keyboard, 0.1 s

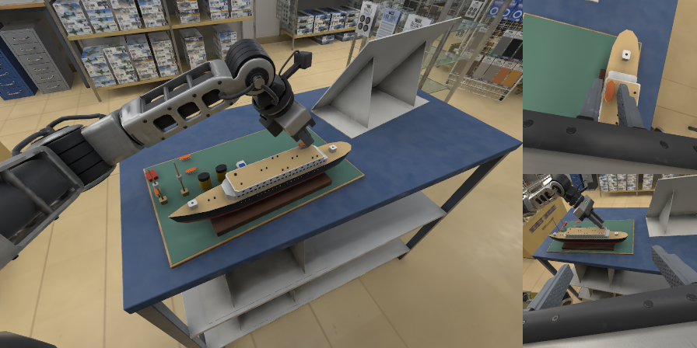R 382 115 139, -59 40 70, 74 -8 67, 110. L 91 307 407, 52 81 28, 48 0 -88, 22. Base. Head 13 46. Camera 446, 0 72 69, 100 0 0

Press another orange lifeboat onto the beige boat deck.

L> a18 r9 w4 z6
